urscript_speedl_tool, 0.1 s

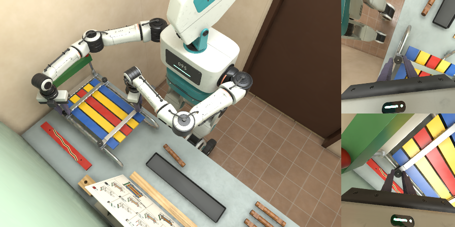R -519 1109 600, 0 100 0, 100 0 2, 27. L -147 1110 641, 0 100 0, -16 0 -99, 37. Base. Camera 1255, 1 88 47, 100 -2 0

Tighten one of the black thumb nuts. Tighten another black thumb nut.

speedl(in_tool([0.000, 0.000, 0.000, 0.00, 0.00, 0.50]), a=5) # right
rq_move(221) # right
speedl(in_tool([0.000, 0.000, 0.000, 0.00, 0.00, 0.00]), a=5) # left
rq_move(181) # left
set_base([0.000, 0.000, 0.00])
